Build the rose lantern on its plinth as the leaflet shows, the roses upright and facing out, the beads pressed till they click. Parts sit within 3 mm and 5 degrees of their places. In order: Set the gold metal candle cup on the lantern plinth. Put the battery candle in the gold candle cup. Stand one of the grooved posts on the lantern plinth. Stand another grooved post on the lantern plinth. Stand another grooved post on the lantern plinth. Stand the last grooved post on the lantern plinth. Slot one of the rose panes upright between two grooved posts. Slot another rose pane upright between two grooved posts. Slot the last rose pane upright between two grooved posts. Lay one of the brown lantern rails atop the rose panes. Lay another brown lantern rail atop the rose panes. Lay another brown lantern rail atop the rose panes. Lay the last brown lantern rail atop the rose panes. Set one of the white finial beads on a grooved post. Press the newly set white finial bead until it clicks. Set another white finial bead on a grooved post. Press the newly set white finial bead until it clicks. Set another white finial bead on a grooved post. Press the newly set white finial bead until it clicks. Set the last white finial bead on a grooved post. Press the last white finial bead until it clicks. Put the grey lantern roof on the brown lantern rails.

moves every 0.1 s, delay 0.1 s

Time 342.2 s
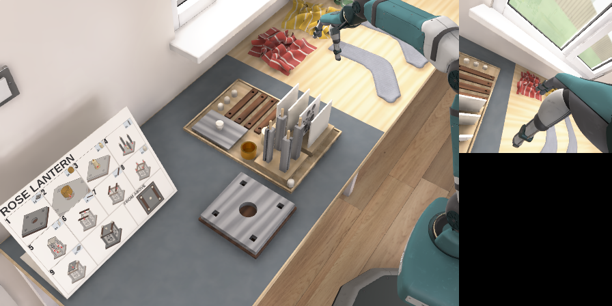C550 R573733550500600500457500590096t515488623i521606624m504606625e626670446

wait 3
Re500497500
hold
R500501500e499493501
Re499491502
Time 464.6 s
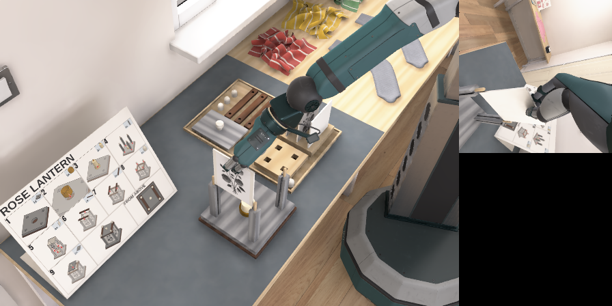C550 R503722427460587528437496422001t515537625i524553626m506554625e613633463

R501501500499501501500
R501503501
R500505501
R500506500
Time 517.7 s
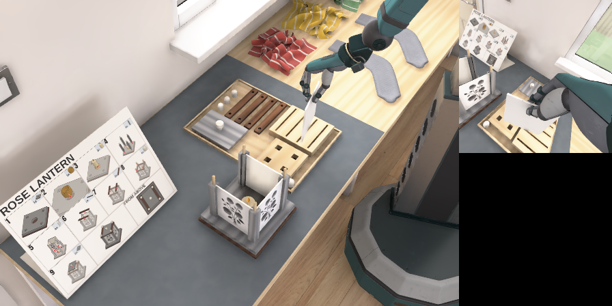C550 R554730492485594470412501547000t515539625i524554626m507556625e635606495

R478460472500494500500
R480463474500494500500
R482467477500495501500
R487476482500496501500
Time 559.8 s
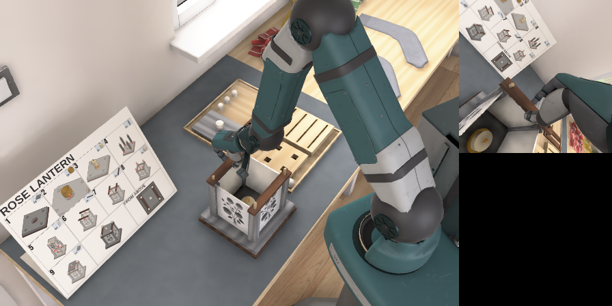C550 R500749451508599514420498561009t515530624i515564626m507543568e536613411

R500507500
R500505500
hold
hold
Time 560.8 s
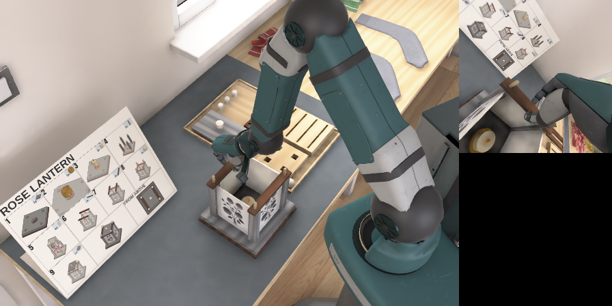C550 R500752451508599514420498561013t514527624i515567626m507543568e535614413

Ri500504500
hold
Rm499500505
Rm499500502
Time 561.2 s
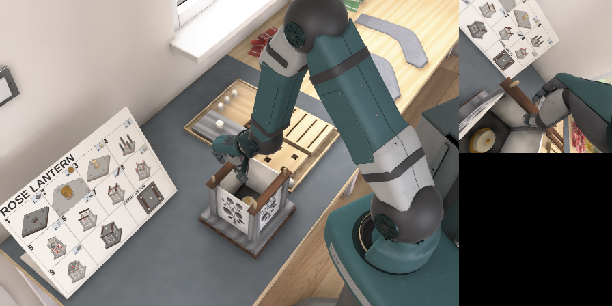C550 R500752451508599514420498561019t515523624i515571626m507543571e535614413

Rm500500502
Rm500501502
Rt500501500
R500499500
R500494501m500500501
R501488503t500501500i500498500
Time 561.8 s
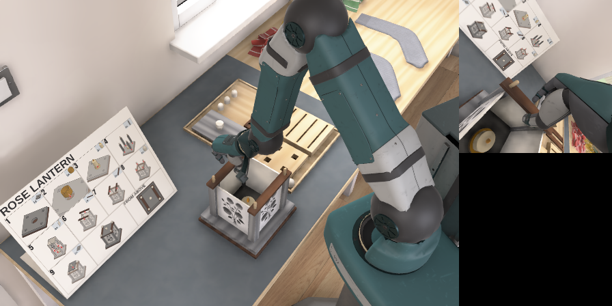C550 R500751451508599514420498561019t515523624i515571626m506544574e535614412

R504481513501501499500t500503499i500495499m500500499
R508478526503502498500t500501500i500498500m500499500
R511481539504502498500t500501500i500499500m500500501
R513488547505502497500m500500501
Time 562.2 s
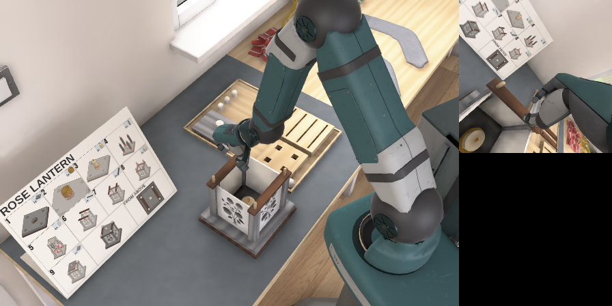C550 R502744458510598517421497562016t516525624i515568626m506543574e541609411

R514494551505502496500
R516497552506501496500
R516499552506501496500
R516500552506501496500
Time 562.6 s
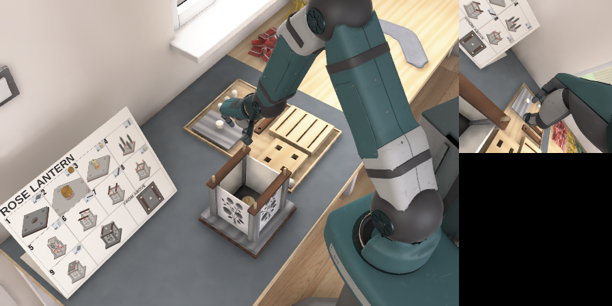C550 R507741479516596524423497563016t515525624i515569626m506543575e545613418

R516500552505501496500
R516500552505500495500
R516500552505499495500
R516501551506499495500
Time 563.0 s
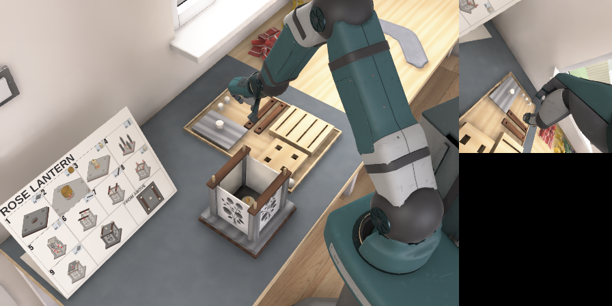C550 R513741501522593530423498564016t515525624i515569626m506543575e548620426

R516503551506499495500
R515506550505499495500
R514513547504499495500
R513520543504499496500
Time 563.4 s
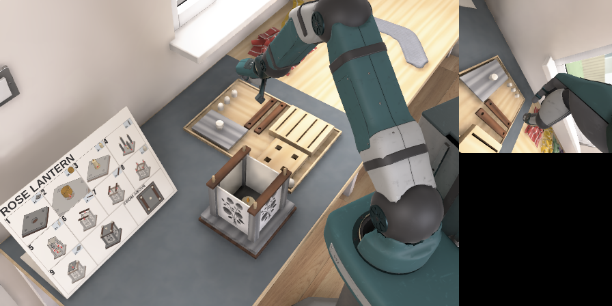C550 R519743523528589536422499562016t515525624i515569626m506543575e550630435

R510526534504499497500
R507529524503499497500
R504531516503499498500
R503533512
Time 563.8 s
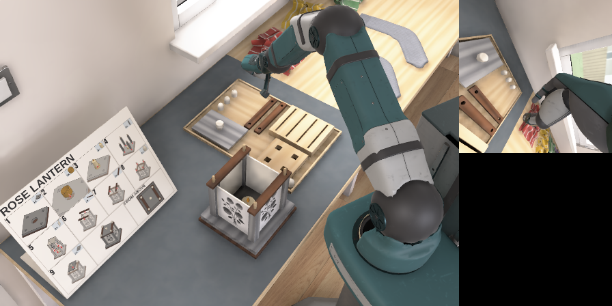C550 R523754536532586540421501561016t515525624i515569626m506543575e550645442

R502535508
R501536505501500499500
R500536502
R500536500
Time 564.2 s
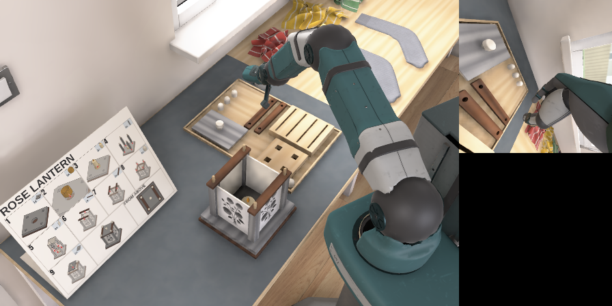C550 R524768540533585541421501561016t516525624i515569626m506543575e550659446

R500535499
R499534499
R499527500
R499518500
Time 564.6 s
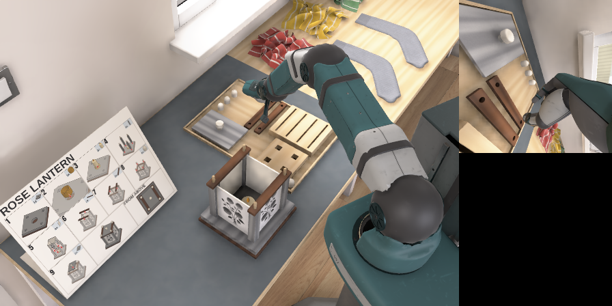C550 R524783540533585542421501561016t516525624i515569626m506543575e550671447

R500509499
hold
R499500500500500500500
hold
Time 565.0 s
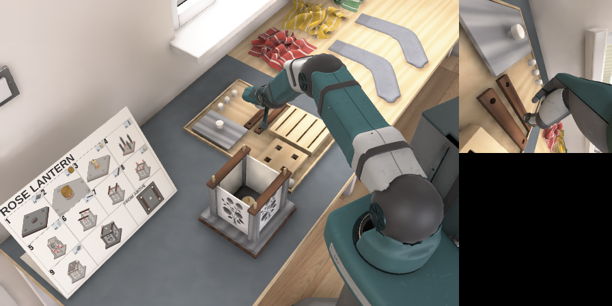C550 R524786540532585542421500561016t516525624i515569626m506543575e549673447

R500500500
hold
R500502499
R499505499
R499509500
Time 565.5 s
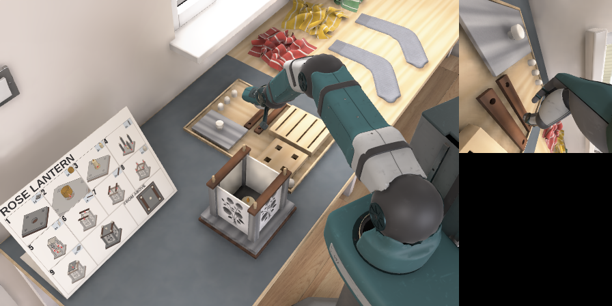C550 R524787539532585542421500561016t516525624i515569626m506543575e549674447

R499511500
R500511499
R499508500
R498504501
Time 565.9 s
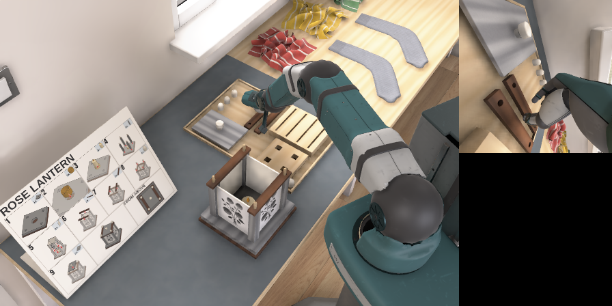C550 R524791540532585542421500561016t516525624i515569626m506543575e549679447

R496502502
R495500504500499500500
R495500504
hold
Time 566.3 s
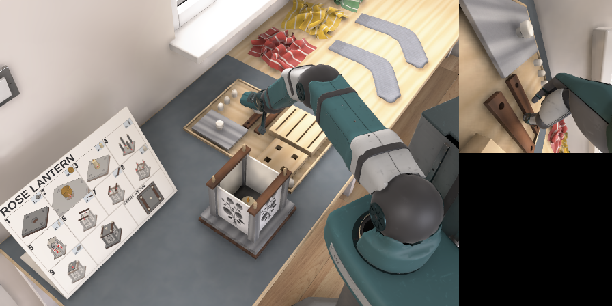C550 R522792541532585542420500560016t515525624i515569626m506543575e549681447

hold
R500502499
R501503498t500505500i500494500
R502504498
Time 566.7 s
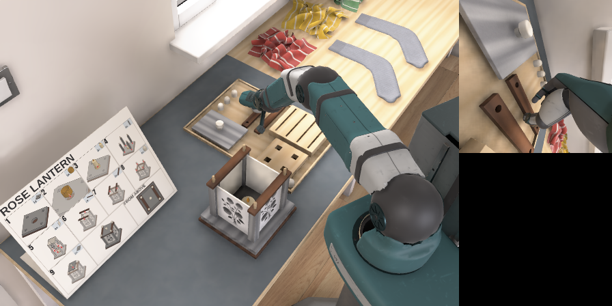C550 R522793541532585542420500560016t515525624i515568626m506543575e549682447

R502503499i500494500
R501503499t499504500i500494500
R501502499500500500500t500502500i501495499m500500499
Rt501506498i502491497m500500498
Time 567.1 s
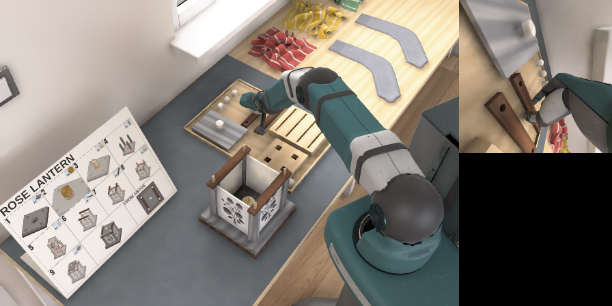C550 R522793540532585542420500560009t515529625i515563626m506543575e549682447

Rt501511497i502488496m500500497
Ri502488496m500500497
Rt501513496m500500497
Ri502488496m500500497
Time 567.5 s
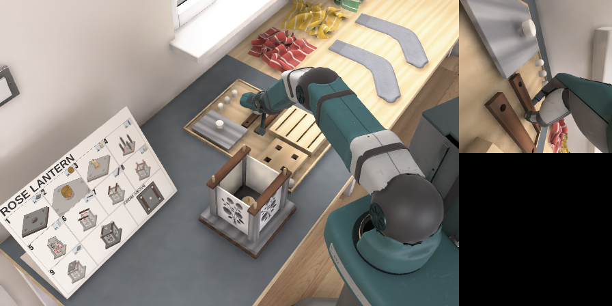C550 R522793540532585542420500560008t515530624i515562625m506544571e549682447

Rm500500497
hold
Rt502511497m500500497
Rt501510498i501489497m500500497
R499495499t501508498i501491497m500500497
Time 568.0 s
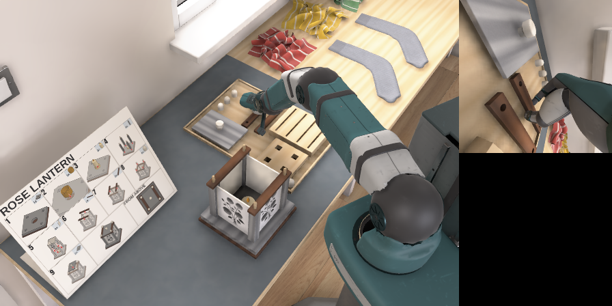C550 R522793540532585542420500560008t515530624i515562625m507544567e549682447

R496487498t501503499i501496499m500500497
R488474497500498500500m500501500
R480463494500497500500i500497499m500500502
R474456492500496500500m500500503
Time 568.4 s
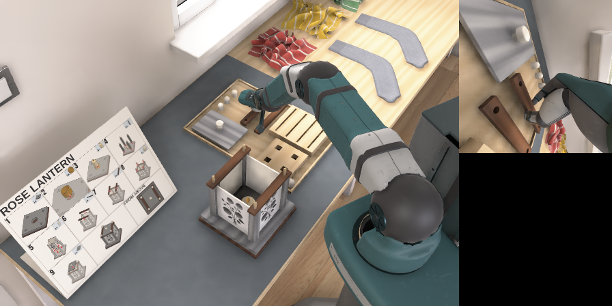C550 R519786539531585543419500559010t516529624i516562625m507544565e547672446

R470454491500495500500
R468454490500494500500
R467455490500495500500t500503500m500500502
R466454490499495500500
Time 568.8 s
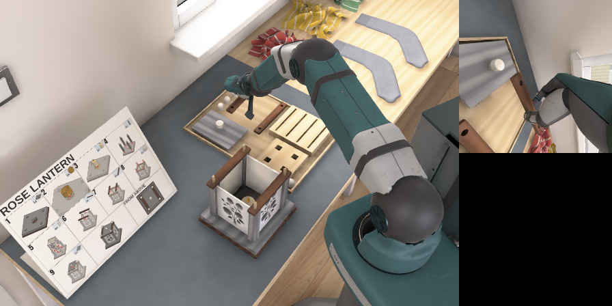C550 R507767535528584546415500553009t516529624i515563625m507544567e542655442

R467455490499495500500
R469457490500495500500
R471462490500495500500
R478472493500496500500
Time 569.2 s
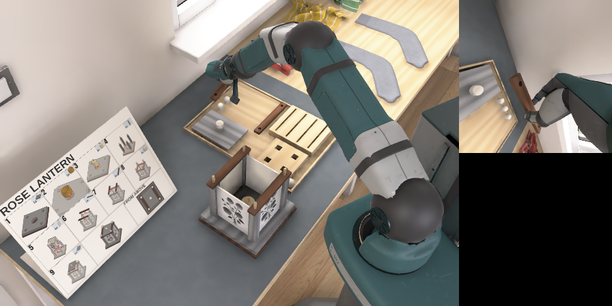C550 R493749531524585548411499546009t516529625i515563625m507544569e538643436

R486483496
R494492498
hold
hold
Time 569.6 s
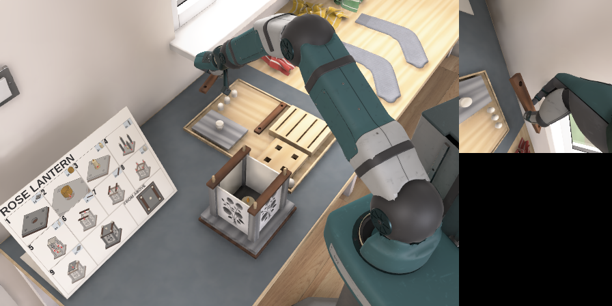C550 R488742530523585548410500544009t516529625i515563625m507544569e537640435

hold
B499500501
B495500503
B489500506
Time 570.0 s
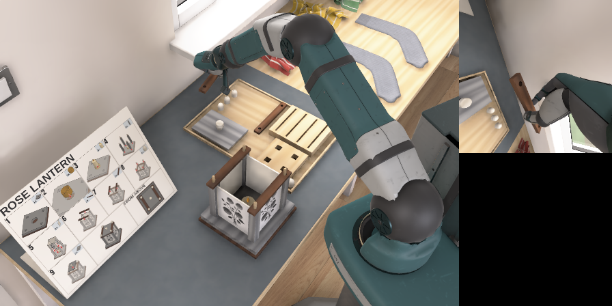C550 R488742530523585548410500544009t516529625i515563625m507544569e537640435

B482500510
B476500514
B470500517
B465499520
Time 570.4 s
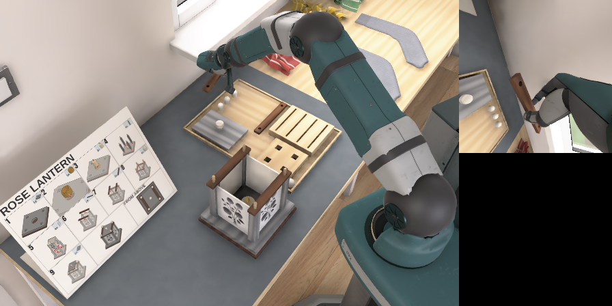C550 R491742530521585549409500540009t516529625i515563625m507544569e543640437

R500500500 B459499524
B454499526
R500500500 B449499528
B445498531
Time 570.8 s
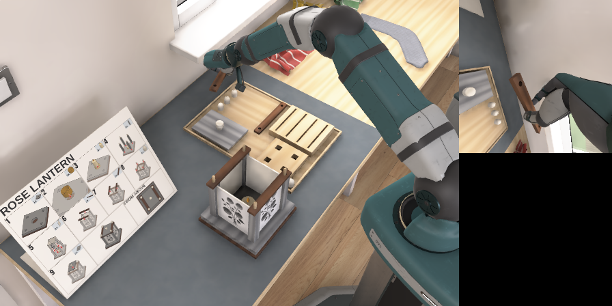C550 R496742532517585550406499533009t516529625i515563625m507544569e555640443

Rt500504499 B441498534
B437498535
B433498536
B430497539
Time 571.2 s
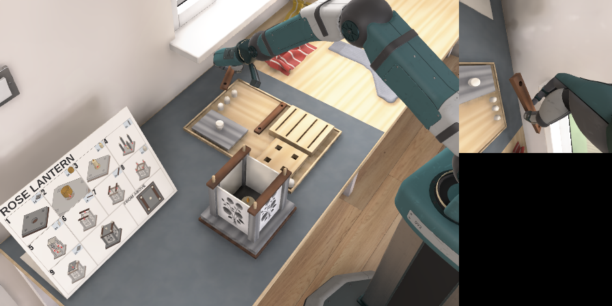C550 R502742535512585552403499524009t516529624i515563625m507544569e570640453

B428497541
B426497541
B424497541
R500500500 B424497542
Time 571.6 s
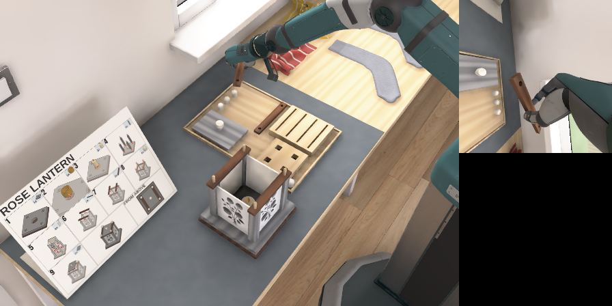C550 R509742539506585553401499511009t516529624i515563625m507544569e587640466

B423497542
B423497543
B424497543
B425497542
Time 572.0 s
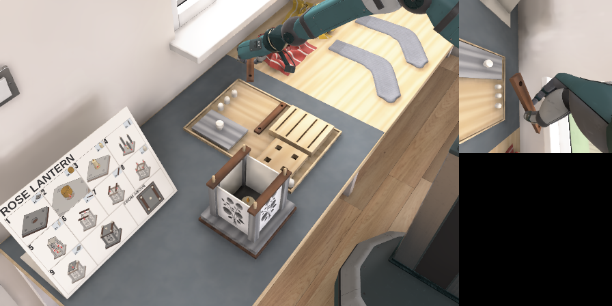C550 R517742544499585553400499499009t516529624i515563625m507544569e603640481

B426497541
B428497540
B431497538
B434497536
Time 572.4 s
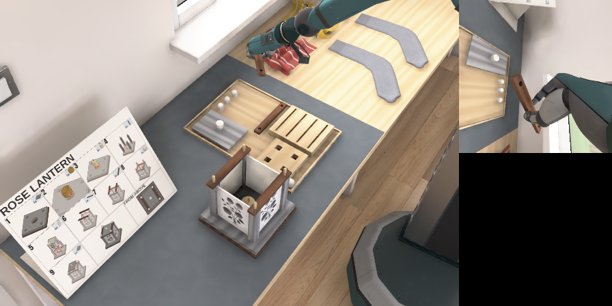C550 R523742550492585553401499487009t516529624i515563625m507544569e616640498

B437498534
B441498532
B445498531
B450498528
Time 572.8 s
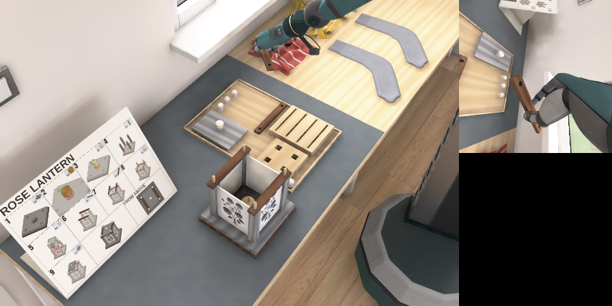C550 R527742555487585552403499477009t516529624i515563625m507544569e625640512

B454499524
R500500500 B460499521
B466499519
B471499516
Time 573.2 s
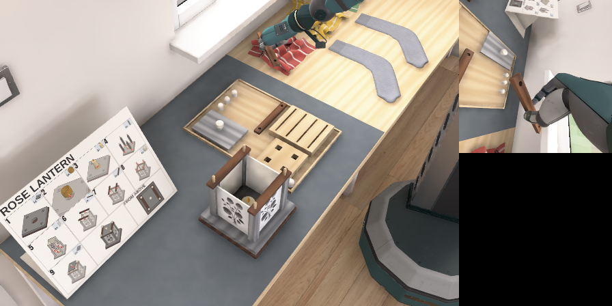C550 R530742560484585551404499471009t516529624i515563625m507544569e630640523

R500500500 B477499512
B483499509
B489499506
hold
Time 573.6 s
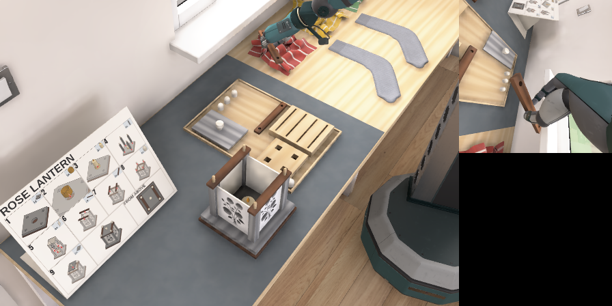C550 R531742562483585550405499468009t516529624i515563625m507544569e633640529

hold
hold
hold
R500499500
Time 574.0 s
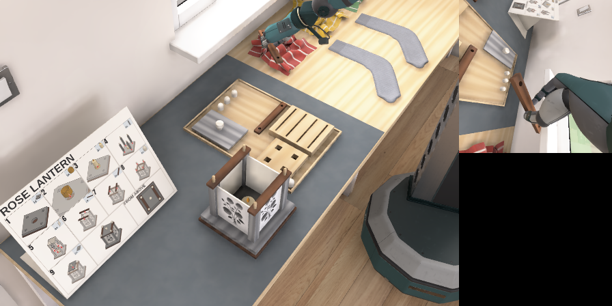C550 R531742562483585550405500468009t516529624i515563625m507544569e633640529

hold
hold
R500500500
hold
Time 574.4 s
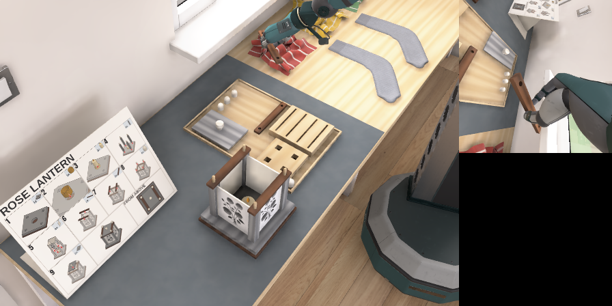C550 R531742562483585550405499468009t516529624i515563625m507544569e633640529

hold
R500499494500499500500 B500500500
R499499486500498500500
R498499474500496500500
R497499464500494500500
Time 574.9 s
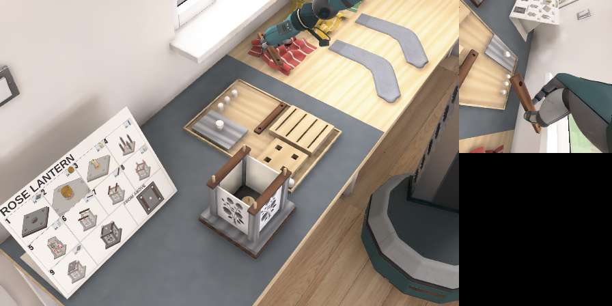C550 R531742556481585550406499465009t516529624i515563625m507544569e632639526

R497498455500493500500
R497498450500492499500
R496498447500491499500
R495499446500491500500
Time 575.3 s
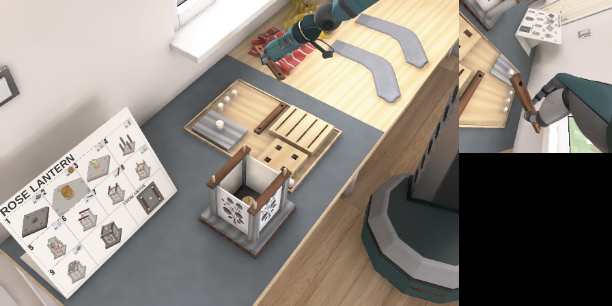C550 R529741536476585548411500455009t516529624i515563625m507544569e632637518

R495498446500491500500
R496498446500491500500
R496498446500491500500
R496498446500491500500
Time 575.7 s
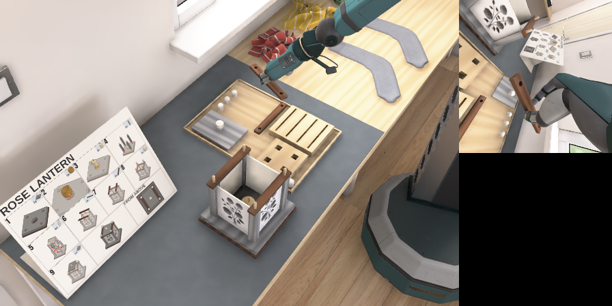C550 R528741514470584545417501444009t516529624i515563625m507544569e632636508

R496498446500492499500
R496498446500492499500
R496498446500492500500
R496498446500491500500
